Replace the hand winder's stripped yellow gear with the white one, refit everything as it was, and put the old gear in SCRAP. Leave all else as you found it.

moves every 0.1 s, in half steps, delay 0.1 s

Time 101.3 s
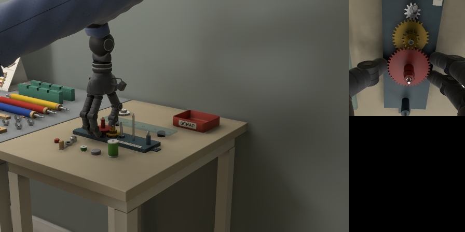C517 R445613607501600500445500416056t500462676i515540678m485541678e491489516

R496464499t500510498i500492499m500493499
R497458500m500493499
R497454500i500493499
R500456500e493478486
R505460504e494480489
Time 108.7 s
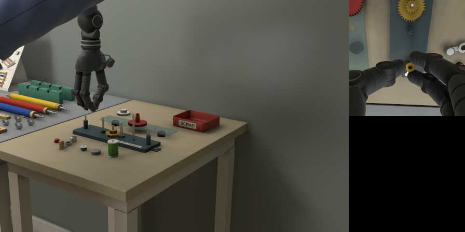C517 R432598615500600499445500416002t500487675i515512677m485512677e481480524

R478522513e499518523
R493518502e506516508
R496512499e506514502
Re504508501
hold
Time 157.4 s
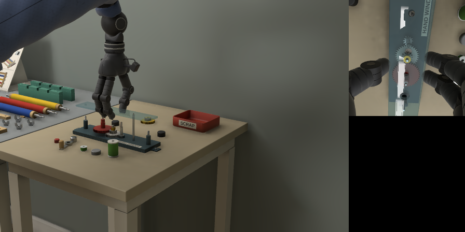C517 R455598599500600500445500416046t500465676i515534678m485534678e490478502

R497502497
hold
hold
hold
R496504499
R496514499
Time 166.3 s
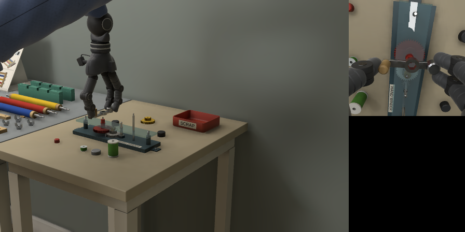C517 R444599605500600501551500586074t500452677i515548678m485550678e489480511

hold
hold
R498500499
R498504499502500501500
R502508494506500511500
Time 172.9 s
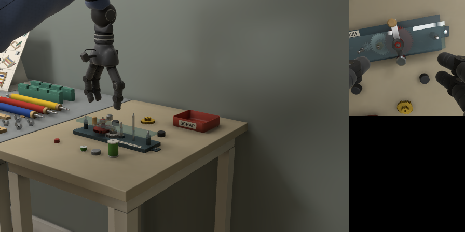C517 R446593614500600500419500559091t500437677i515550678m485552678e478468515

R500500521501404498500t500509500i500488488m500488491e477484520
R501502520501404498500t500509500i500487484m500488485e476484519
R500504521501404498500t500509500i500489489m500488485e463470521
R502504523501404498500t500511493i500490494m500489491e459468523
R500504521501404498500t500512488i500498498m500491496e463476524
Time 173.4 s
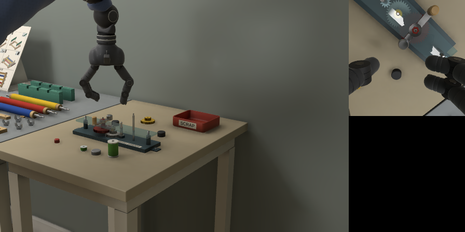C517 R447594620500600500404500473057t500452675i515531661m485532661e469460521

R501506520500402500500t500512484i500496499m500497499e469484523
R503508521500400500500t500512488i500498500m500497500e468484525
R503508521501400498500t500509493m500499500e466486526
R502510523501400498500t500506499i500500501e465486528
R500510521500398500500t500498504i500496499m500496499e464488530
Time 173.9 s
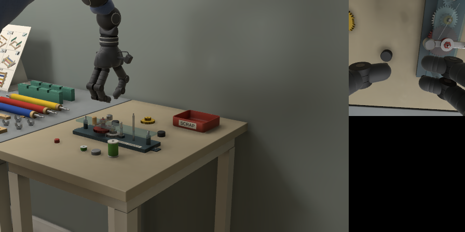C517 R448597625500600500463500407036t500469659i515528660m485528660e459455528

R502512523500398500500t500494503i500499500m500499500e463490531
R503516521503398500500t500503499e461492533
R503518521503398500500t500505497e460494534
R503520521501398498500i500501500m500501500
R502524523500400500500
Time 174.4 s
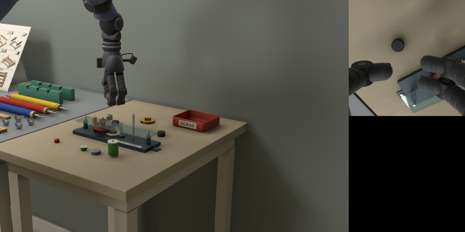C517 R449602631500600500555500416033t500471659i515526660m485526660e447452537

R500532521500404500500e491522535
R501544520501408498500e514538533
R503548515503422500500e525544529
R501540508502452501500e533544520
R497526503500480500500e533538510
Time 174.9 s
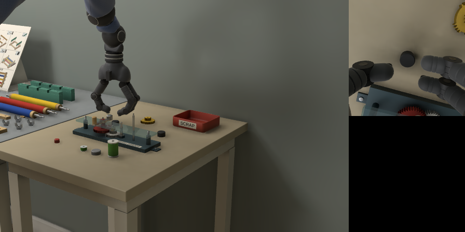C517 R450614636500600500597500475033t500471659i515527660m485527660e449459544

R497510500e522524506
hold
hold
hold
hold
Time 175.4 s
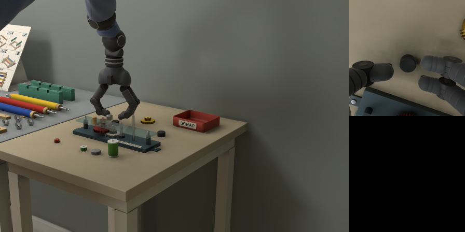C517 R450615636500600500597500477033t500471659i515527660m485527660e451462544

hold
hold
hold
R498498499
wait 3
R497504500e510514504
R494510500e520524504
R497520500500498500500e533536505
R497524500e539542504
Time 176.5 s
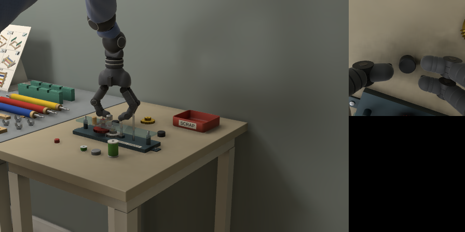C517 R450617636500600500597500477033t500471659i515527660m485527660e455465545

R497522500500498500500e534540506
R496516499e526532504
R497508500e521526503
Rt500504500i500496500m500496500e521524500
R497500500t500511500i500489500m500490500e520524499
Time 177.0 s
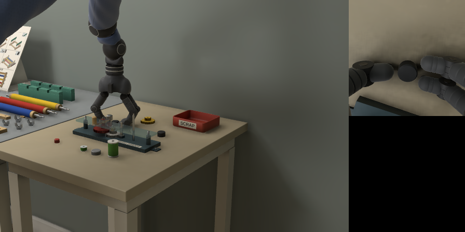C517 R450622636500600500598500478033t500471659i515527660m485527660e462472544

Rt500502499i500499500m500498500e520524499
R498500499500502500500t500503498i500497499m500497499e520522499
Rt500504497i500497498m500496498e518522500
hold
Rt500504499
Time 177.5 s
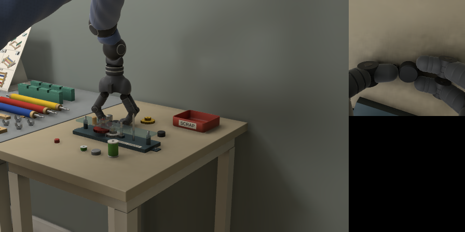C517 R450622636500600500597500477017t500479657i515520659m485519659e466476543

Rt500503499i500497499m500497499
Ri500496499
R497496500t500504499m500496499
R497488500e507508498
R494476498i500496499e515510492
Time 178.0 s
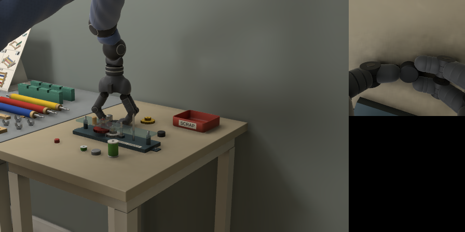C517 R450622636500600500597500478016t500480657i515519659m485518659e466476543

R486462488500492500500m500496499e524512481
R476452476500482500500t500504499i500495499e529508472
R457446460500470500500i500495498e515486468
R441444446498458499500e496460468
R433448440498452499500e486452467
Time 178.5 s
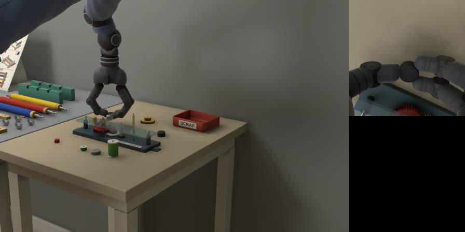C517 R444611630500600500600500494015t500480657i515519660m485518659e470472534

R432458441499452502500e487456470
R444476449497460503500
R457490460499470502500
R474506478499482502500
R487512491497492500500
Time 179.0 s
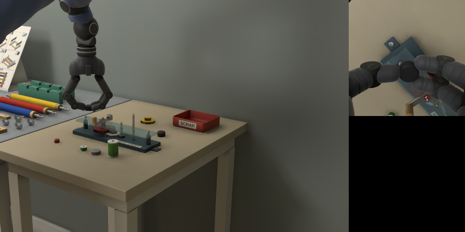C517 R429604617500600500595500530015t500480657i515519660m485518659e468464528

R494512498
R496508499
hold
R498500499
hold
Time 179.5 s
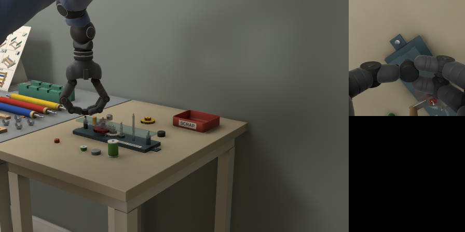C517 R429607616500600499595500532015t500480657i515519660m485518659e468465529

hold
R494502500504498495500
R493506499507498492500
R494510498505500494500
R497512497
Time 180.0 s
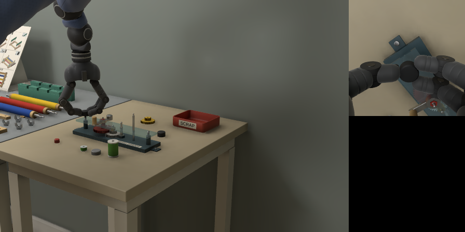C517 R428608616503600502595496532015t500480657i515519660m485518659e467465530

hold
hold
R497498500
hold
R497498500500506500500
R497498500499540502500
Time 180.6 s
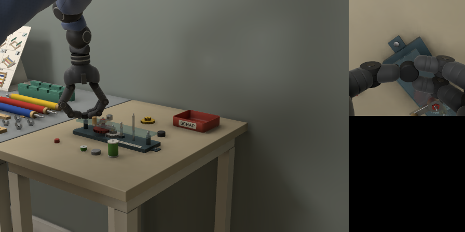C517 R428610616504600502595496532015t500480658i515518660m485518660e468466530

R499498502500578503500e520526501
R499498502502598504500
R499500502500602503500e527534500
R499500502499602504500
R499500502499600504500e527536500
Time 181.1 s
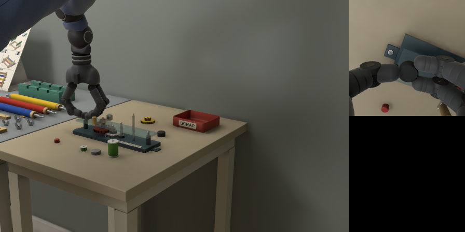C517 R428610616502600501590499457015t500480658i515518659m485518659e473473530

R500500500500600503500
R498500499499598502500
R498500499499598502500e520532501
R498500499500598500500
R498500499500598500500
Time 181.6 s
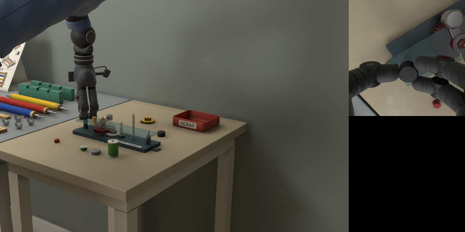C517 R429610617500600500521500402016t500480658i515518659m485518659e479481530

R498500499500598500500e517530502
R498500499498596499500
R496500499498572499500
R496500499500534500500
hold
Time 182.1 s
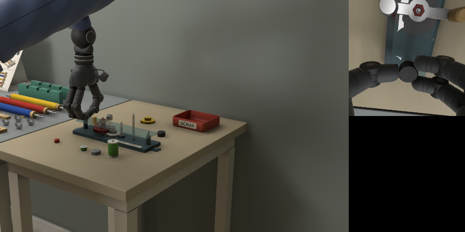C517 R429610617500600499446499416015t500480658i515518659m485517659e482486530

hold
R496498499t500504498i500497499
Rt500501500i500499500m500499500
Rt500499500i500501500m500501500
Rt500498500i500503500m500503500
R495498496t500497500i500504500m500504500
R494498495t500495500i500505500m500506500
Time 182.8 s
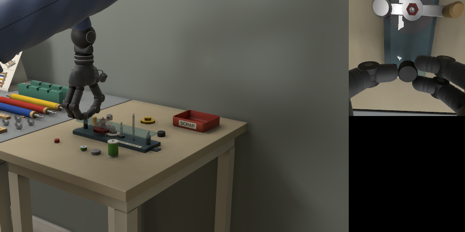C517 R429610616500600500445500416020t500477658i515520659m485520659e482486530

R494498492t500494501i500506500m500506500
R495498488t500494501
R500496482i500503501
R506496478m500502501
R505498476e510498479
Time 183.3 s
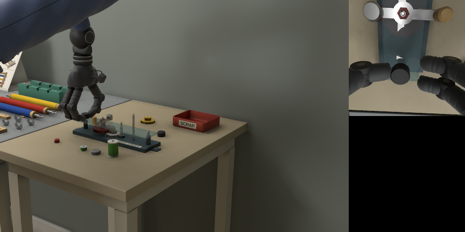C517 R429610613500600500445500416035t500468659i515526660m485526660e484486527

R501498472t500502499
R494498471t500504499
R491498474t500506498
R506498487t500507498
R520498504t500507498
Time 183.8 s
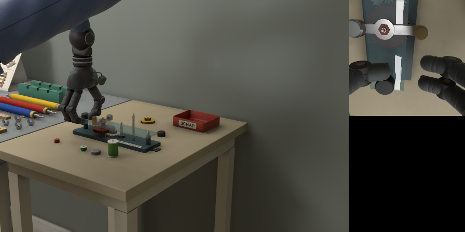C517 R430610607500600500445500416033t500471659i515526660m485527660e486486522

R509498545t500503500
R477500575t500500501
R434500554e459500568
R410496509e468494546
R440494474t500499500e492496509
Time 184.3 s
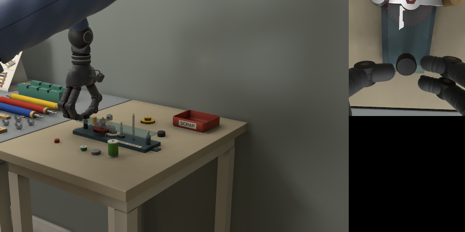C517 R421610617500600499445499416031t500473659i515526660m485527660e479485534

R485496466
R514498483
R520500507
R522500514
R528498511
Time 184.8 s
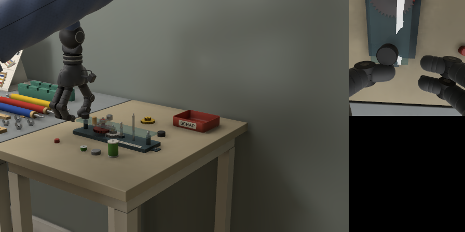C517 R422610615500600500446500416031t500473658i515526660m485527660e481486532

R530498499
R530500489
R524500481
R517498478
R509498474t500504499
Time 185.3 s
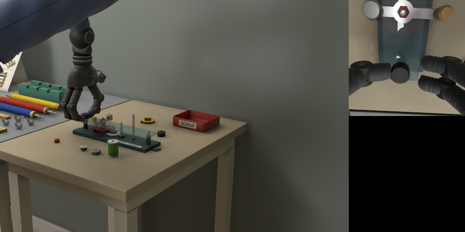C517 R429610613500600500446500416035t500469660i515526660m485527660e484486527

R501498472
R492498472t500505498e507496482
R490498475t500506498
R503496484t500506498
R520496504t500505498
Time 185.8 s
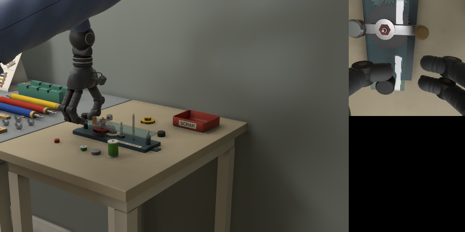C517 R430610607500600500445500416031t500473658i515526660m485527660e486485522

R509498545t500502499
R478500574t500499501
R434500554t500497501
R410498509e469496545
R440494474
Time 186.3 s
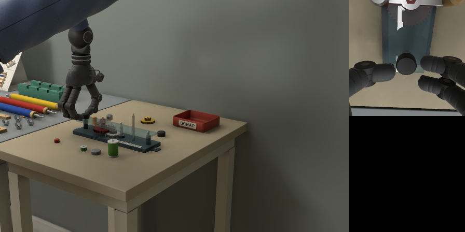C517 R421610617500600499445499416031t500472658i515526660m485527660e479486534

R486494464
R514498483
R520500507
R522500514
R528500511
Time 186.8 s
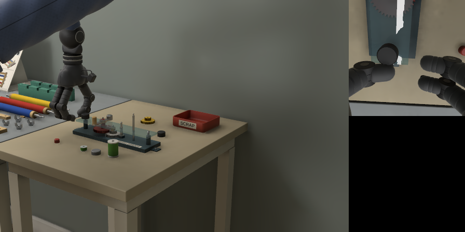C517 R422610615500600500446500416031t500473658i515526660m485527660e481486532

R530500499t500499501
R530500489
R524498481
R517498478t500503499
R507498474t500504499e513498479
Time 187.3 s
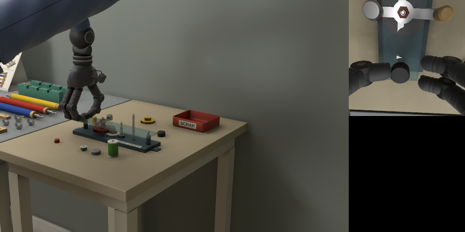C517 R429610613500600500446500416035t500469660i515526660m485527660e484487527

R501498472t500505499
R492498472t500506498
R491498474
R505498485t500507497
R520498504
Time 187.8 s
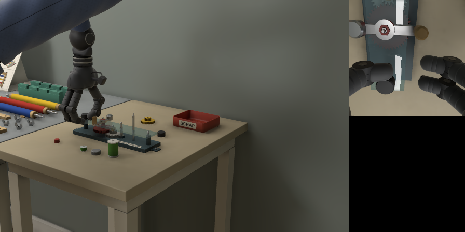C517 R430610607500600500445500416030t500473658i515526660m485527660e486486522

R509498545t500501500
R477498575t500498501e466504563
R434500554t500497501e458500567
R411498510e468498546
R435494489
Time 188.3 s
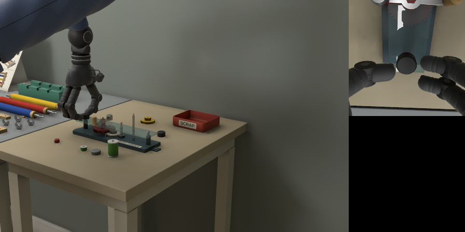C517 R421610617500600499445499416031t500473658i515526660m485527660e479486534

R475494492
hold
hold
hold
hold
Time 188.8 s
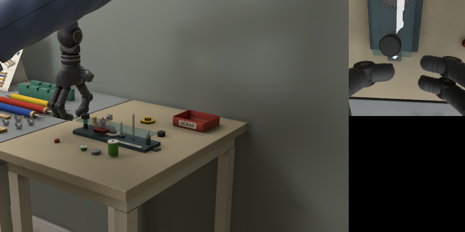C517 R419610616500600500445500416031t500472658i515526660m485527660e479486535

R494496500
R494498500
hold
hold
hold
R502496483
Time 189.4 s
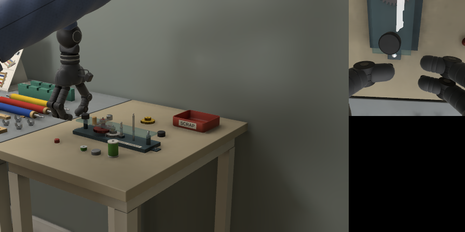C517 R418610617500600500446500416031t500472658i515526660m485527660e479486535

R506496471
R514496483
R519498506
R521500516
R526500512
